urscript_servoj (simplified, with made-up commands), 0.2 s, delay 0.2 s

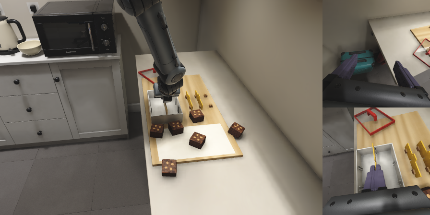R joints 20 73 -84 96 -8 17 -153, 273 -311 88, 22 65 -73, 95 -33 0, 2. L joints 21 66 -43 84 -36 14 -136, 523 385 221, 49 -54 -68, -74 -67 0, 94. Torso joints 652. Base. Camera -89 -1013 626, 36 71 -61, 89 -45 0
right: servoj([0.3454, 1.2726, -1.4698, 1.6831, -0.1363, 0.2939, -2.6689])
right: rq_move(250)
left: servoj([0.3669, 1.1471, -0.7419, 1.4709, -0.6219, 0.2386, -2.3772])
left: rq_move(0)
set_torso([0.652])
set_base([0.000, 0.000, 0.0000])

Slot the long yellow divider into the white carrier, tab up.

right: servoj([0.3314, 1.1990, -1.4776, 1.5806, -0.1263, 0.3127, -2.6869])
right: rq_move(255)
